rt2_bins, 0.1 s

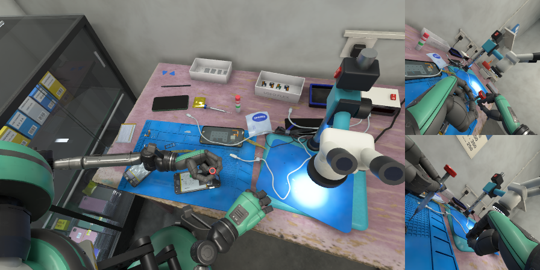R 495 47 50, 61 10 -79, 76 24 61, 0, tips 13 40 123, 22 48 125, 4 50 125, -12 51 122, -28 53 109. L 423 143 94, 28 -95 -13, -96 -28 1, 0, tips 17 -38 106, 19 -54 107, 7 -45 63, -10 -43 56, -22 -41 51. Camera 362 -77 694, 13 52 -84, 88 -45 -15

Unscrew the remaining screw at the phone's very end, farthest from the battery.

0 128 128 128 128 128 128 254 128 128 128 128 128 128 128 128 128 128 128 128 128 128 128 127 128 128 128 128 113 255 128 128 128 128 128 128 128 128 128 128 128 128 128 128 128
